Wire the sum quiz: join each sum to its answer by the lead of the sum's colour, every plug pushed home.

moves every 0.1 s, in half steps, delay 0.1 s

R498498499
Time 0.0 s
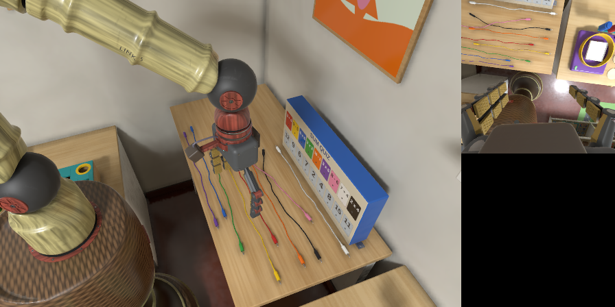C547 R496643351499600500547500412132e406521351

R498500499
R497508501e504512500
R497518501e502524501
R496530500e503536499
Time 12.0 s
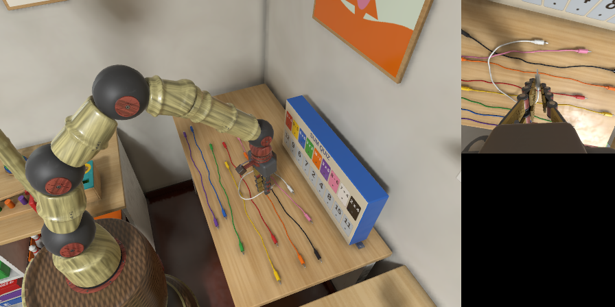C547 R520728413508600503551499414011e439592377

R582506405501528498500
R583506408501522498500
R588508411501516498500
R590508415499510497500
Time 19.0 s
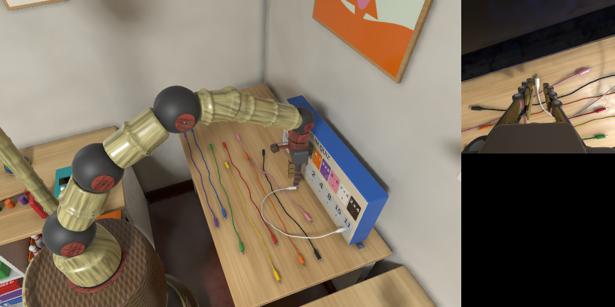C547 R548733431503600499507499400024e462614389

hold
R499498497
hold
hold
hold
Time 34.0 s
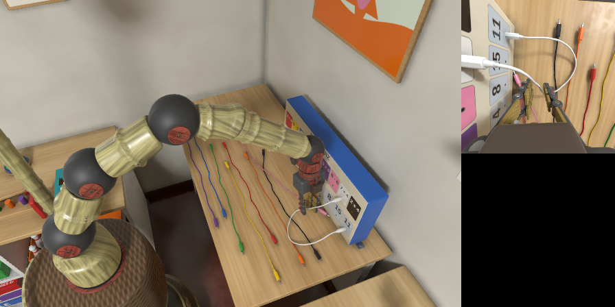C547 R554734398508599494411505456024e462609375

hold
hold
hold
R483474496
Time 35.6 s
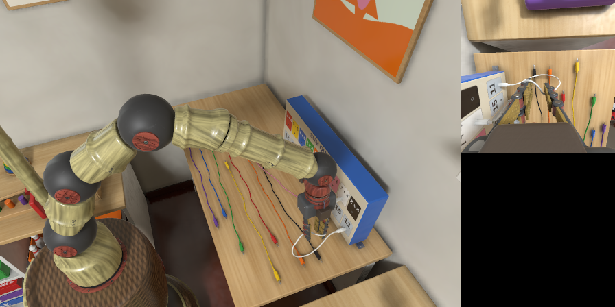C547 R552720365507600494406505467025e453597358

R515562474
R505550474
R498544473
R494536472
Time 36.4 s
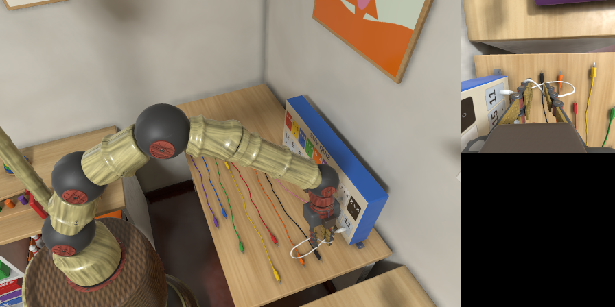C547 R557729365512599494407509466026e460604359

hold
R490516486499498509524
R489506502498484511500
R484500514498468511500
R482494524499454509500
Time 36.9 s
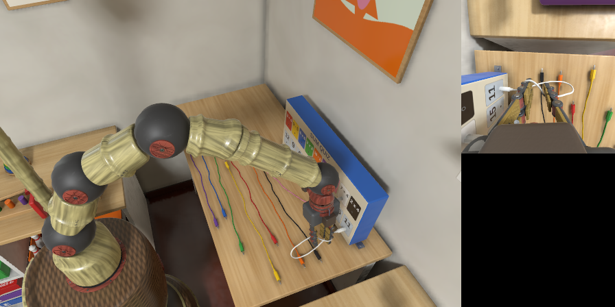C547 R557728366511599493410507458025e460604359

R481490530498446506500
R481488533500442504500
R477492528499440502500
R477496521499440502500
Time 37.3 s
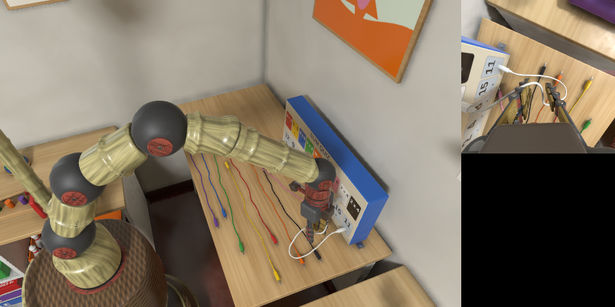C547 R553727371508600496433503426038e458602361

R475496517499440502500
R475500513496440502500
R477500509497442501500
R479502508497448501500
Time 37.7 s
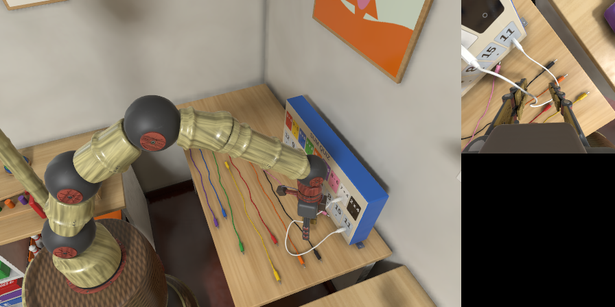C547 R548727376509600498472501404051e455600362

R483500504500460500500
R489500502500472500500
R493498500500484500500
hold
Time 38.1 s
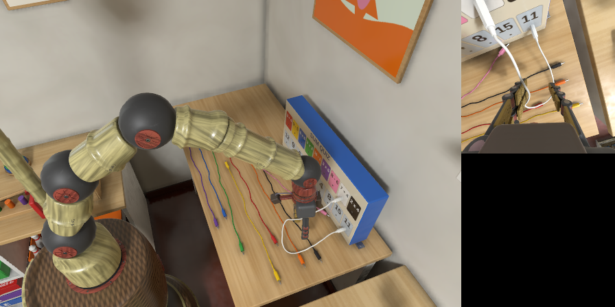C547 R545728377509600500503500400051e453599362

R497496501500498500500
hold
hold
R493470500
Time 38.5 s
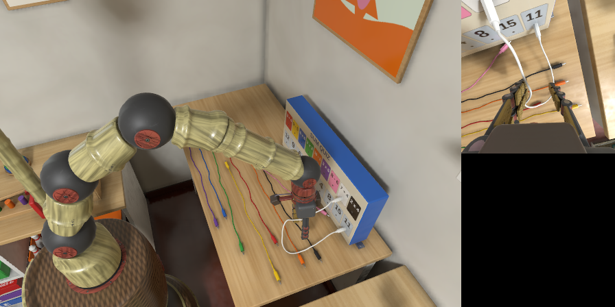C547 R545728377508600501506500400051e453598362

R487440499
R483410489500504500500
R483402478500512500500
R493422470500530500500
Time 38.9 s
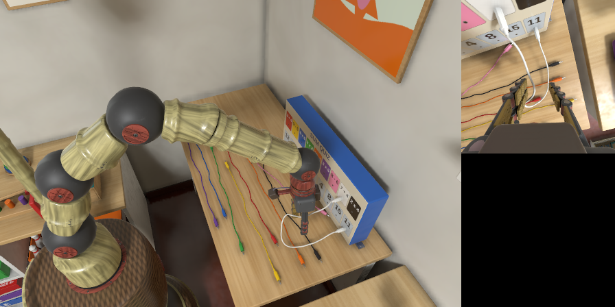C547 R543718376509600501505500400051e448593361

R505454465502548501474
R516480463502558501500
R520492461502560501500
R523500460503558499500
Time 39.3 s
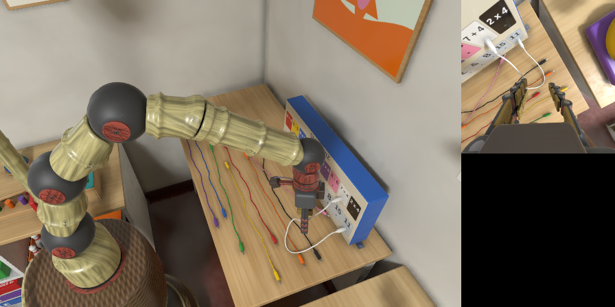C547 R544706369509600499474501403050e444590358

R524510463502558497500
R526524467501558498500
R528532475501558498500
R528544482501558498500
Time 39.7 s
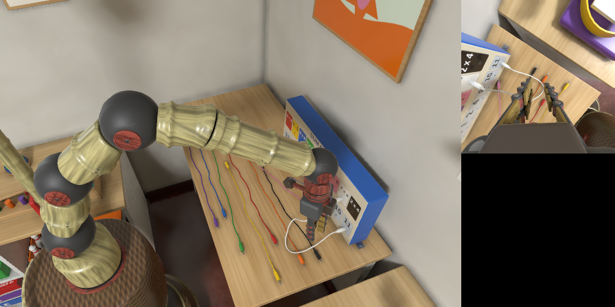C547 R550709361508600497436503423024e449593356

R524552489500556496500
R517556496500552496500
R511556502500544496500
R506554506501526498500
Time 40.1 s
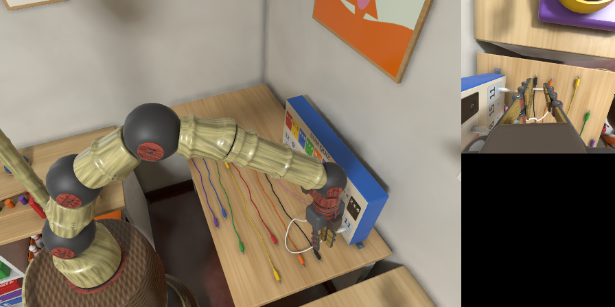C547 R555721358507600494410504456025e457600356

R502546508501510498500
R498534506
R498520503
R496508502
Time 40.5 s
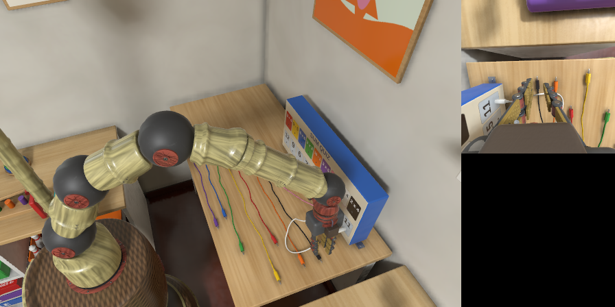C547 R557731359507600494406505467025e462606356

R498502503
hold
hold
hold
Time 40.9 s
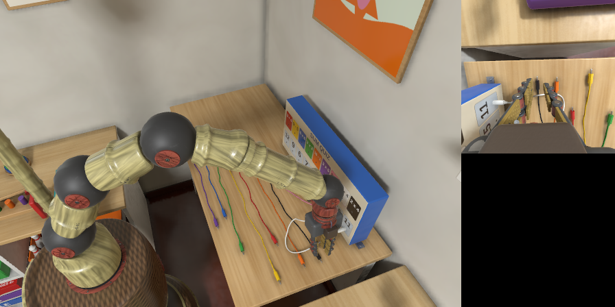C547 R557733360507600494406505467025e463606357

R499524509498498499500
R501552517
R496562526500498500500
R493546529
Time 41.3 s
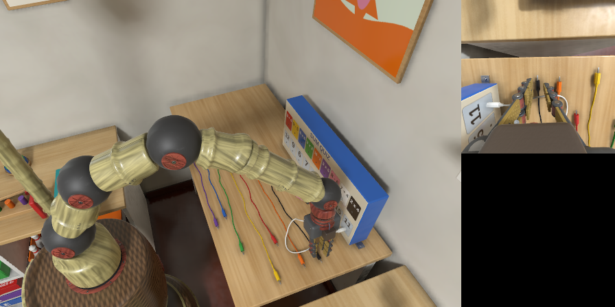C547 R557741362507599493406505466025e465609358

R490524522
R491508513500500500475
R494502506500500500500
R496504502
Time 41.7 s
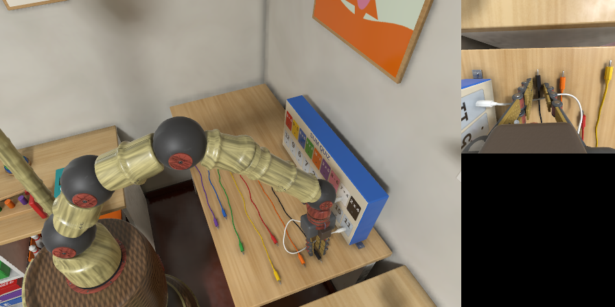C547 R556746366508599493406505466024e467612360

hold
hold
hold
hold
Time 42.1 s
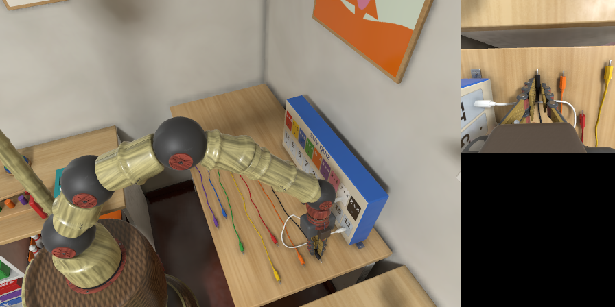C547 R555746366507599493406505466012e467613360

hold
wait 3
R498498499
R497480482
R491460459
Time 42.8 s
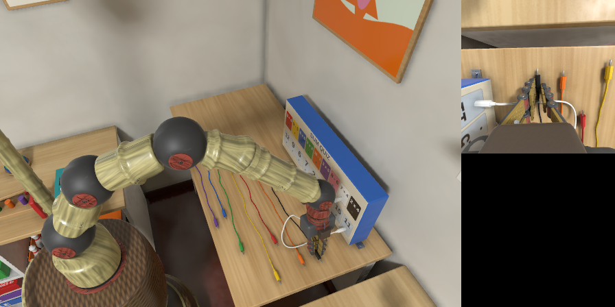C547 R556746366508599493406505466011e467613360

R462442440
R429442433500498500500
R400460453500488500500
R384480478499474502500
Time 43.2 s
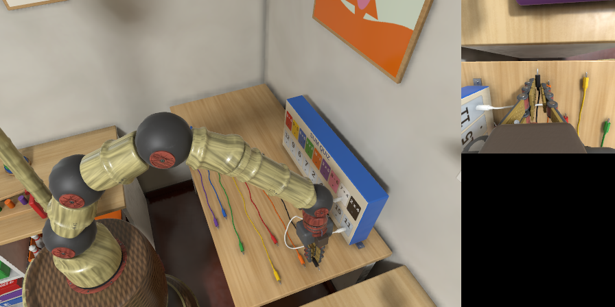C547 R548737355508599494406506465011e458603354

R377492507498460503500
R381490531497450505500
R393488553497444505500
R408486569498440503500
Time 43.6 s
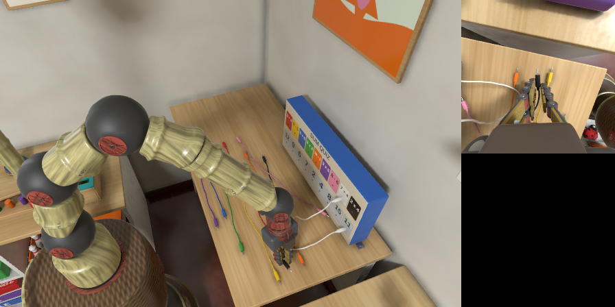C547 R523734355509599495419505442011e441592354

R429484585498440503500
R449484595498440503500
R478482602499440502500
R507482604501440503500
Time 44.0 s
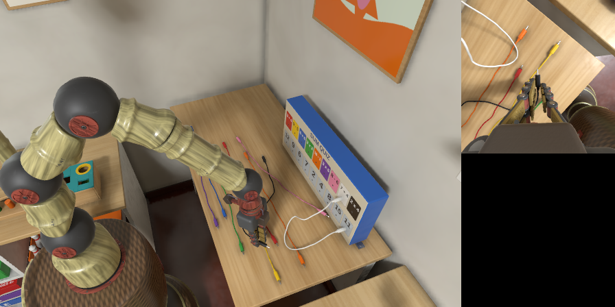C547 R507731371510599497451502413011e430586359

R538484600501438503500
R565488591499438502500
R592490575500442500500
R607496559500444500500
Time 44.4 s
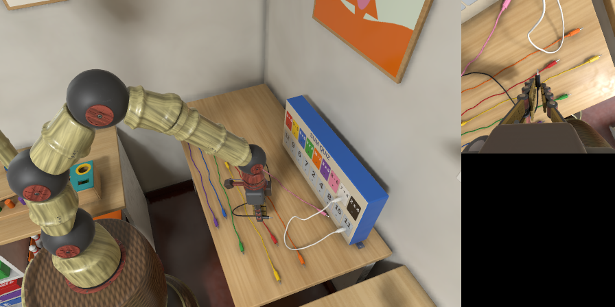C547 R514729392509600500494500400011e434588367

R619502540501452498500
R623508524500464496500
R617512510500480496500
R604516500
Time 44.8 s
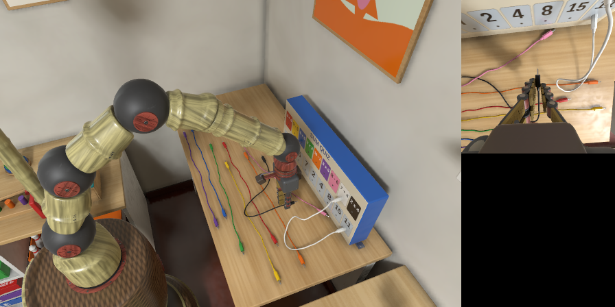C547 R538730401507600502528500404011e451599373

R581518495
R558518492501500498500
R537512495
R522506500
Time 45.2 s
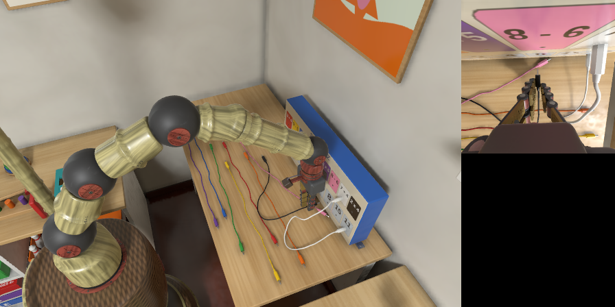C547 R556734401508600503532500405011e463610374

R511500505
hold
R500498500
hold
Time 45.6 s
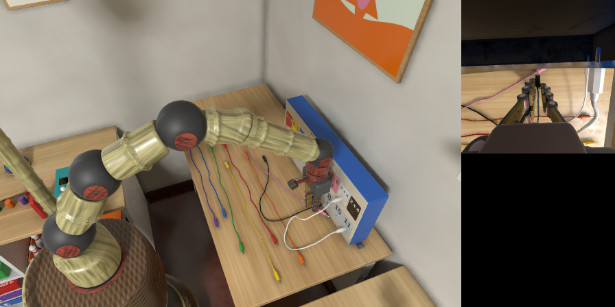C547 R560736401508600503532500405011e466613374

hold
R499496502
hold
hold
